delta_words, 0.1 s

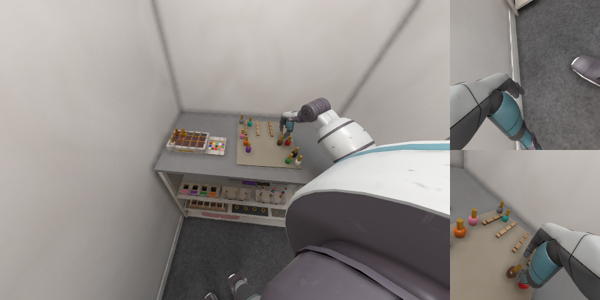R 340 582 652, 0 100 0, -13 0 99, 19, tips 21 31 153, 22 86 155, 9 54 93. L -334 1268 -233, 4 84 -53, 37 -51 -78, 119, tips 22 14 152, 30 -130 154, 6 -130 154. Base. Head -32 49. Camera 1540, 0 75 66, 100 0 0

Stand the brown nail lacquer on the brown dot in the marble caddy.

R down 2 tipaway 0 close 1t500500500i500500499m500500500 L right 0i500500500m500500500 B500500500 E500500
